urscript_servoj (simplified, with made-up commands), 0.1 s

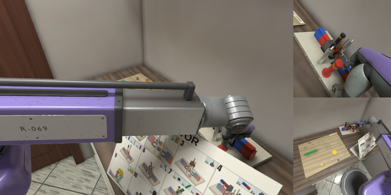R joints 23 82 149 27 -55 -49, 728 -205 112, 0 0 -100, 97 26 0, 20, tips 15 21 122, 14 76 123, 7 36 87, -9 31 78, -19 32 70. Torso joints 696. Base. Camera 282 -422 584, 41 72 -57, 86 -51 -3
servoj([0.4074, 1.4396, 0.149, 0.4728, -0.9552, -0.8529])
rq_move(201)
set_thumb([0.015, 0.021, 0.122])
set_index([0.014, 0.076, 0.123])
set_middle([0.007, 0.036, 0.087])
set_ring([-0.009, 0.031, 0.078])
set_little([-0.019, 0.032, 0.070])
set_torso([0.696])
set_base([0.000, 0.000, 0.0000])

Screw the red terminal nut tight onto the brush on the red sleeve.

servoj([0.4041, 1.4405, 0.154, 0.4746, -0.9624, -0.8551])
rq_move(218)
set_index([0.017, 0.064, 0.122])
set_middle([0.006, 0.036, 0.086])
set_ring([-0.009, 0.031, 0.077])
set_little([-0.018, 0.032, 0.070])
